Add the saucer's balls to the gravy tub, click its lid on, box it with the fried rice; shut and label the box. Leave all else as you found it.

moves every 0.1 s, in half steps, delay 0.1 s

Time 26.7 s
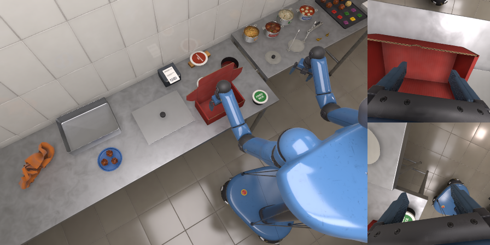C567 R672833466499600505588504452094e688801389 L549846424499600504411501454094e578808350

hold
R475500501501520504500 L497492493503488494500
R438500502504552513500 L495482485507468485500
R416498504507572518500 L492476480508454479500
R410498501507578518500 L490474480508452477500
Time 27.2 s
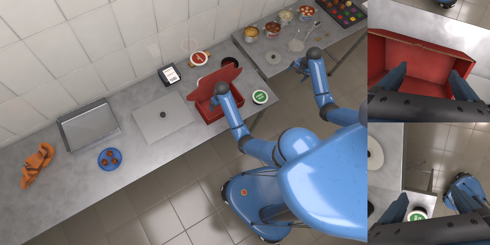C567 R662833467493599509567511427094e685801388 L548843421507599509423511437094e577808348

R411498499502580521500 L490474480508452477500
R411498497497578524500 L490474480510452478500
R411498495497576526500 L492474480510452478500
R412496491497576528500 L491474482508452479500
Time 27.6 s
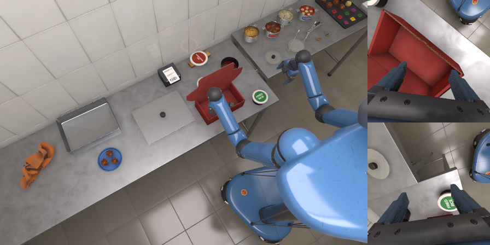C567 R642833466484597516512518402094e679800386 L545837417519596521454528415094e575810342

R411496485492576529500 L489472482508452479500
R412494483486574530500 L487472481508452477500
R410494479484574532500 L487474481508452477500
R413492477484572532500 L487474481510452478500
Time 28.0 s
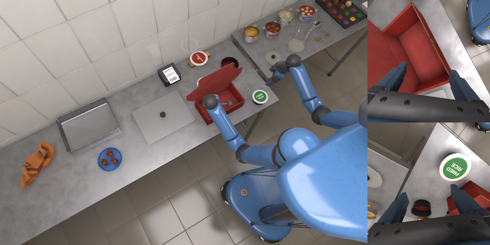C567 R622832463473594520454506411094e674801384 L543831413524591535493538408094e574812336

R415492474480572531500 L487474481510452478500
R414490469476570532500 L487472481508452479500
R417490468473568534500 L485474481508452479500
R417490466471568535500 L485476483510452478500
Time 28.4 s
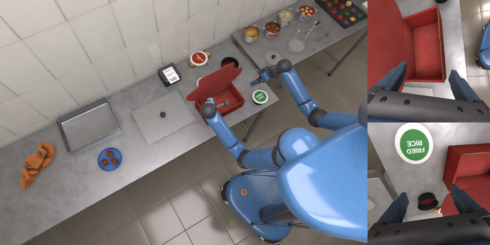C567 R603830457462590521418477448094e669801381 L540825409522584550533542415094e576814330

R418490462467566534500 L483478481510452478500
R420490458463564532500 L484478479508452479500
R423488457461564531500 L482480478508452479500
R424486453461564533500 L482482478510452478500
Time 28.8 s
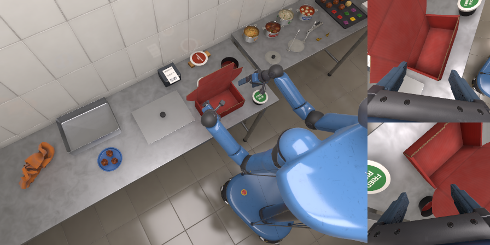C567 R585828448451585520414449502094e664800378 L536820405514576563568539437094e580816323

R426486451457560533500 L480484478510454478500
R428486450454558530500 L478484477508454479500
R431484448452558529500 L470484464508452479500
R433484444450556529489 L456482441510452480500
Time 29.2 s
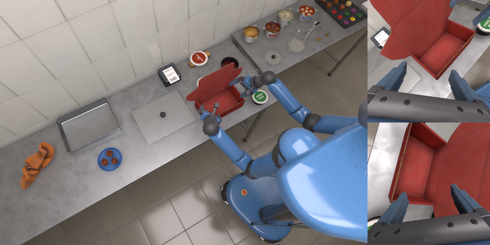C567 R569825437440578517440442555094e660800374 L531817398502570571591528469094e586817318

R436484443448554529500 L445484424510452480500
R436484439446552528469 L440492417508452477500
R439484437442552526500 L439502417508452477500
R441484438441550523462 L437506417510452480500
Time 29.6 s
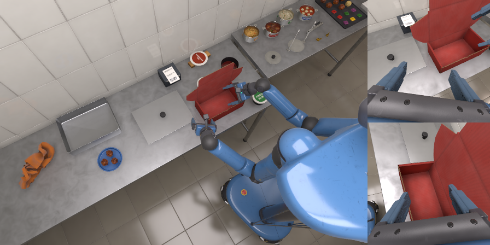C567 R555822423431571512481465592071e657801369 L518815381487566574599513506094e590817314

R446484443445544522500 L441506424508456481500
R454486451452538519500 L452506434505462483500
R470492466467526512500 L467506457504476489500
R489496486485510505500 L487504483501490496500
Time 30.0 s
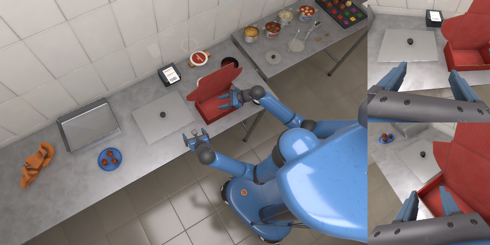C567 R545819413424565509510498599048e654801366 L507816367475564573594500533094e591817313

L498500498
hold
hold
hold
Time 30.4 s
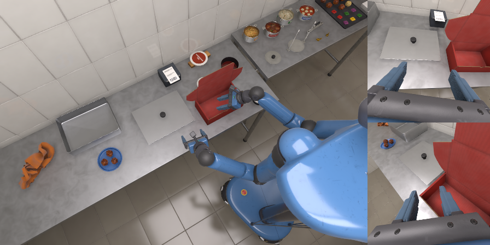C567 R545819413424564508511500599048e654801366 L507816367474564572594500534094e591817313

hold
B502505503
B505513507
B508522512
B511529517
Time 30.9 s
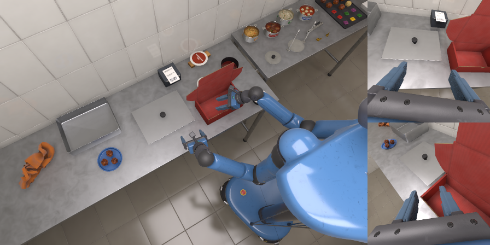C567 R541818412424564507509500600048e648801367 L504816365473564572594500535094e586817312

B513537522
B516544526
B518550529
B519554531
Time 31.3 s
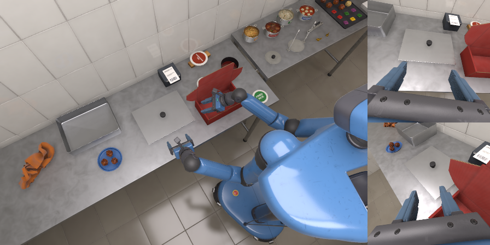C567 R514819405424564502502500600048e624801368 L481816356468564570591500542094e566817309

B520558534
B521562536
B522565537
B523565538
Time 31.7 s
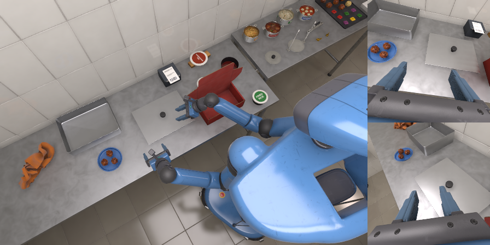C567 R477819393424564494492500600048e589801367 L449816340461564566586500551094e537817302

B523565538
B522563537
B521561536
B520558534
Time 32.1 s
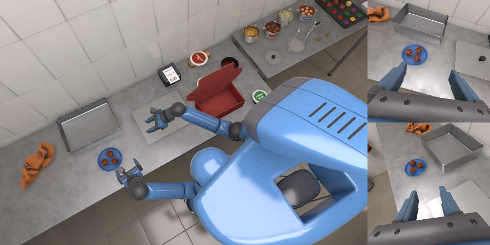C567 R437819374425565485480500598048e552801362 L415817319454564561579500561094e509817291

B519554531
B517549528
B515542525
B513535521
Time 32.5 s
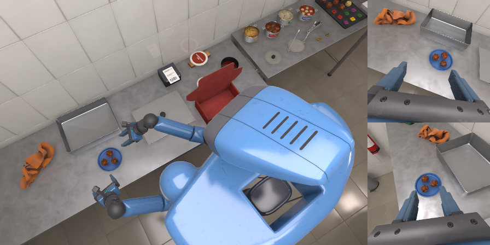C567 R407819356427565478471500596048e524801355 L390817299448564556573500568094e487817281

B510527516
B507519511
B505511507
hold
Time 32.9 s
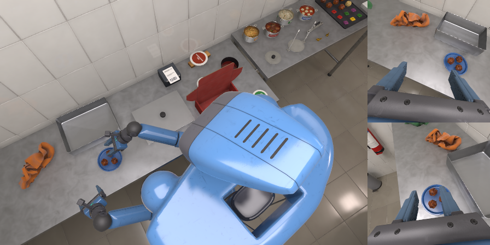C567 R393819346428565475467500594048e513801351 L379817288446564554570499571094e479817276

hold
hold
hold
hold
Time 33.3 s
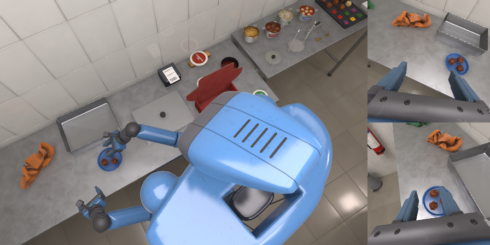C567 R394819346428564474467500594048e513801351 L380816288445564554570500571094e479817276

hold
R498502500 L498502500
R500510500e500510500 L500510500e500510500
R502522500e500526500 L502522500e500526500
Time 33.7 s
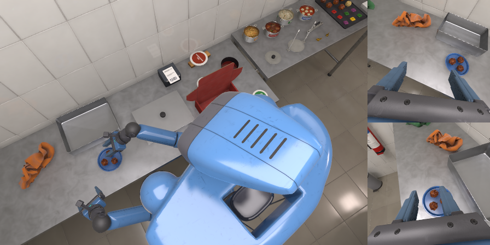C567 R393819346428565475467500594048e513801351 L379817288445564554570500571094e479818276

R502536500e500538500 L502536500e500538500
R500548500e502542500 L500548500e504542501
R500552500e502542500 L500552500e506542501
R500548500e502542500 L500548500e504540501
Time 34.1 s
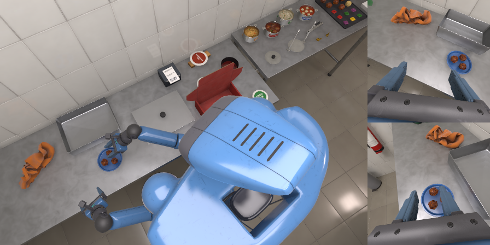C567 R393828346428565474467500594048e513810351 L379826288445564554570500571094e479827276

R500540500e500540500 L500540500e500540500
R500536500e500540500 L502536500e498540500
R502538500e500540500 L502538500e498542500
R500538500e500540500 L500538500e498540500
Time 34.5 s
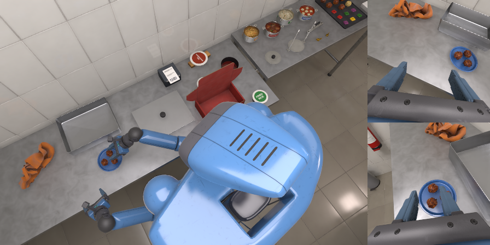C567 R393838346428565475467500594048e513819351 L380835288445564554570500571094e480836276

R500538500e500540500 L500538500e498540500
R500538500e500540500 L500538500e498540500
R500532500e498540500 L500530500e494540499
R500516500e498528500 L500516500e492530498
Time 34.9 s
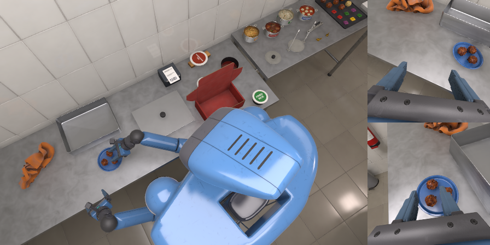C567 R393846346428565475467500594048e513828351 L379844288446564554570500571094e479845276

hold
hold
hold
hold
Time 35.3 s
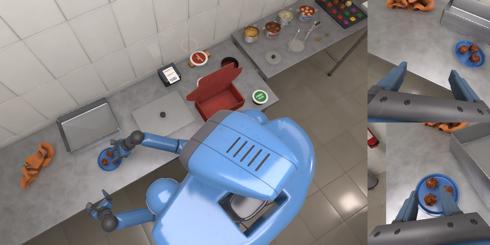C567 R393847346428564475467500594048e513829351 L379845288445564554570500571094e478846276

hold
R494530497500504500500
R491558494500510500497
R491564492500510500500
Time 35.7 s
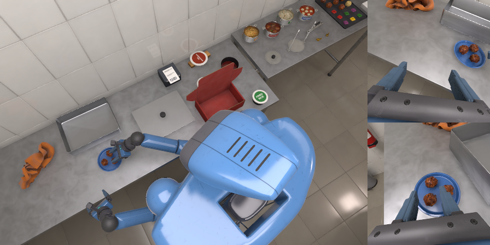C567 R392854345427565477470500595048e513830350 L379845288445564554570500571094e479846276

R491554492500508500500
R493540495500506500500
R496530499
R496526499
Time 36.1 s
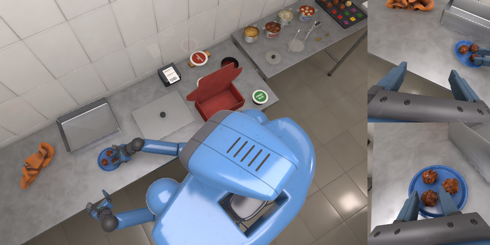C567 R391863344426564480474500597045e513830349 L379845288445564554570500571094e479846276

R496524499
R498514500
R500504500
hold
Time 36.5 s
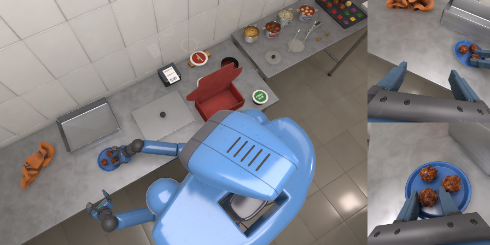C567 R390866344426564480474500597045e513830349 L379845288445564554570500571094e479846276

R500502500500500500497
hold
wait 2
R500502500500500500497
hold
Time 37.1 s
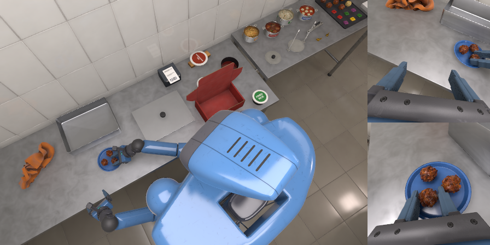C567 R390866344426564480474500597039e513830349 L379845288445564554570500571094e479846276

R500502500500500498497
hold
R500502500500500500497
hold
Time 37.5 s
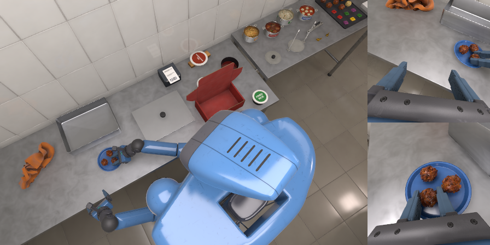C567 R390866344426564480474500597033e513830349 L379845288445564554570500571094e479846276

R500502500500500500497
hold
hold
hold
R500466502
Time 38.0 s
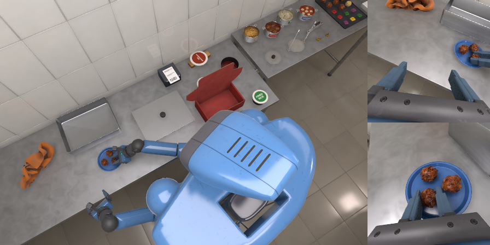C567 R390866344426564480474500597032e513830349 L379845288445564554570500571094e479846276

R504432509
R521420537502506500497
R544428567502512498496
R557434586502516498508
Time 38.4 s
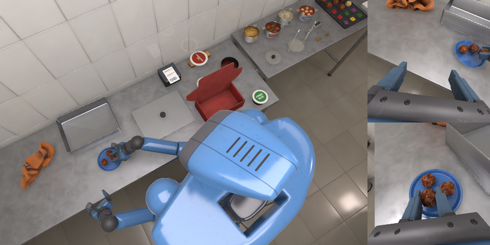C567 R393853349426565483477499597031e516832351 L379845288446564554570500571094e478846276

R563438598504516499500
R564442600504516499508
R564444600504518499500
R564442600504518499500
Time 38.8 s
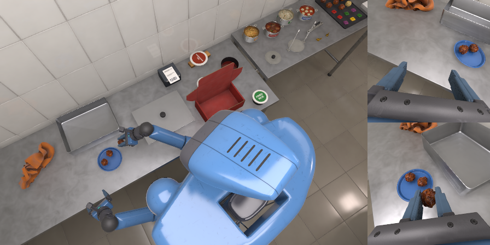C567 R407840370425565494489497599029e522835356 L379845288445564554570500571094e479846276

R564442600504516499500
R564440600504516499500
R566440602504518499500
R566440602504518499500
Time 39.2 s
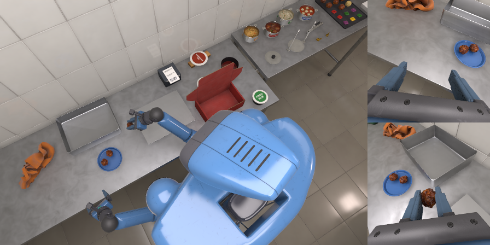C567 R421827392425566505502494600030e525835363 L379845288445564554570500571094e478846276

R566440600504518499500
R566440600504518499500
R564442600504516499500
R568444601504516499500
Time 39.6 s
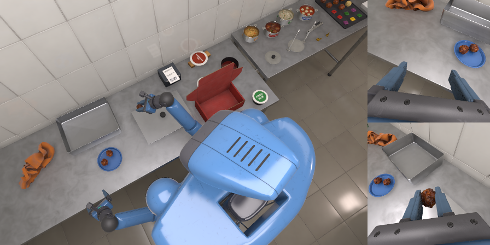C567 R436814414427566517515491598029e525832373 L379845288445564554570500571094e479846276

R573444597502518498500
R580448593502518500500
R587454586501518504500
R597462580499518506500
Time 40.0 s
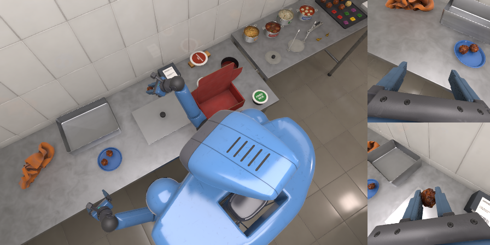C567 R453802435430565528528489596029e528828385 L379845288446564554570500571094e479846276

R602466574497518506500
R605468571497518507500
R605470569497518507500
R605470571497518507500
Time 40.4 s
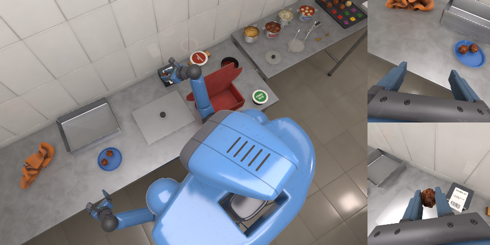C567 R475795451430562536541493591029e538826395 L379845288446564554570500571094e479846276

R606470571497518507500
R608476572497518507500
R608484572497518506500
R606498571497512504500
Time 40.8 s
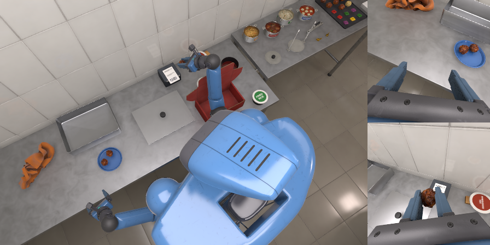C567 R499789467432560543553499585029e551823403 L379845288446564554570500571094e478846276

R605514569500506500500
R603532569503502496500
R599546568503500494500
R597554565503498494500
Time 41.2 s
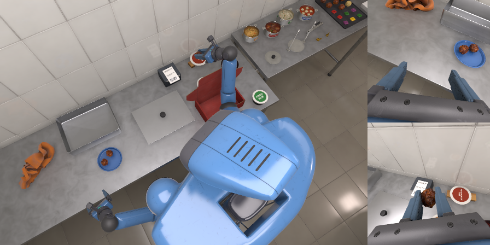C567 R522794482434560546556498583029e564822406 L379845288445564554570500571094e479846276

R595556565503498494500
R595556565503498494500
R595558565503500494500
R592564560501500494500
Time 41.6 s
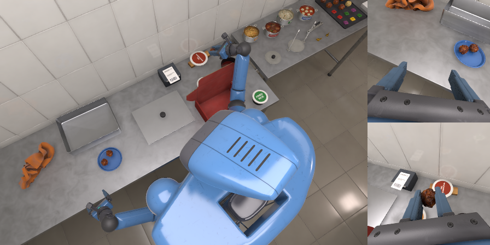C567 R543807497436562545554495584029e574820408 L379845288445564554570500571094e479846276

R588574553501502496500
R579588544498508500500
R571600536496514501500
R556608529494514501500
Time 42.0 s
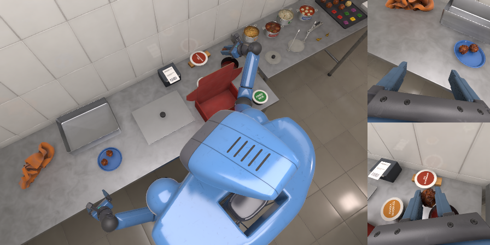C567 R562824508438563547557495582029e581818408 L379845288445564554570500571094e479846276

R538610524494514501500
R517596516494510501500
R500574508496506501500
R495540503498504500500
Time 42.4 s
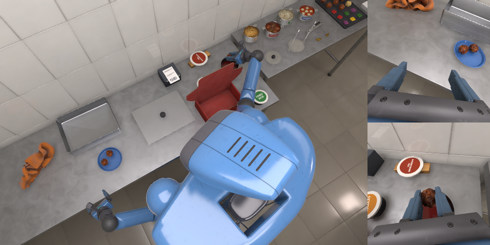C567 R569846512441564549563500577029e583819407 L379845288445564554570500571094e479846276

hold
hold
hold
hold
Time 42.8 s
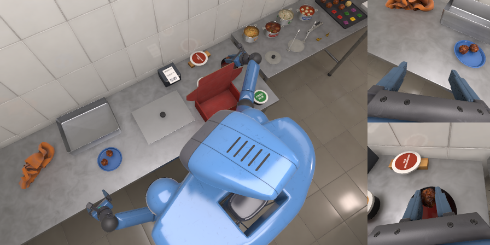C567 R569849512441564549564500577029e582819407 L379845288445564554570500571094e479846276

hold
hold
R500498502
hold
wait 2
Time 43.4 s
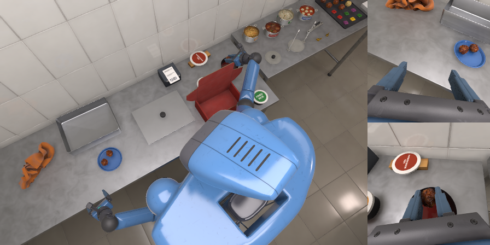C567 R569849513441564549564500577029e582819407 L379845288445564554570500571094e479846276

R500522498
R500544498
R500548500
R500540500
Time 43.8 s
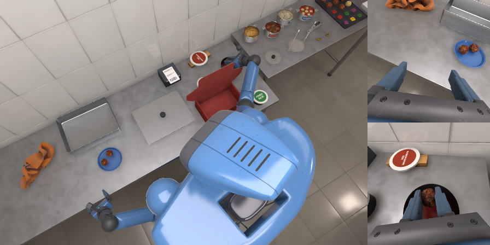C567 R569856513441564549564500577029e582820407 L379845288445564554570500571094e479846276

R500532500
R500524498498502500515
R500512498
R500504500500500500500
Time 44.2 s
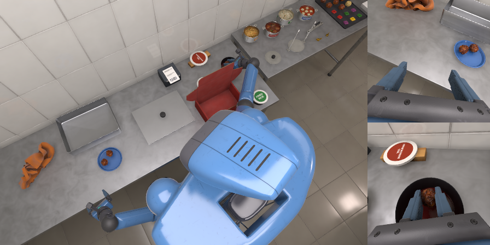C567 R569862512442565549565500576029e582820406 L379845288445564554570500571094e479846276

hold
hold
hold
hold
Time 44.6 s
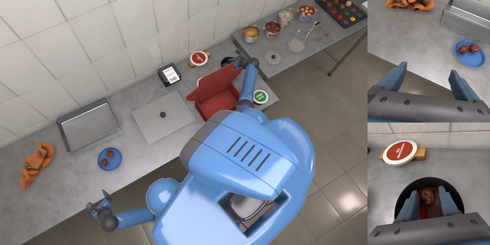C567 R569862513442564549565500576044e582819407 L379845288445564554570500571094e479846276

hold
hold
hold
hold
